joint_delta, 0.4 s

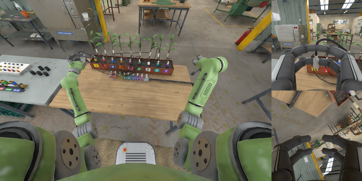R joints 26 6 50 79 29 -95 -31, 645 -472 1081, 74 -36 -57, 63 65 41, 24, tips 18 -20 131, 18 20 130, -18 20 131, -18 -20 131. L joints 28 -4 48 72 63 -37 51, 703 409 1117, 100 5 7, 5 -100 -3, 0, tips 19 5 129, 18 -5 131, -18 -12 130, -18 10 127. Torso joints 684. Base. Head 0 55. Camera 106 0 1520, 57 0 -82, 0 -100 0

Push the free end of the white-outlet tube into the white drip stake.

Rt500499500i500501500m500500500r500499500 L500500500500500500500500t499477479i500535463m500535468r500468473 B500500474
